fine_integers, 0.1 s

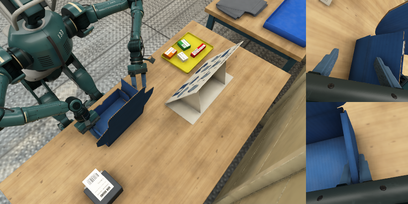R 519 -128 811, 54 1 -84, 1 -100 0, 9. L 513 186 880, 55 -47 -69, 1 -83 56, 75. Base. Camera 997 -319 1873, -32 41 -85, 76 65 3
51884,-12759,81061,-30099,-117,-8772,923,51281,18583,87951,24537,2393,7331,7540,0,0,0

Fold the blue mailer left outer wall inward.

51871,-12694,80664,-30051,-109,-8900,814,51314,15159,87321,23672,2621,7042,7552,-8,12,2
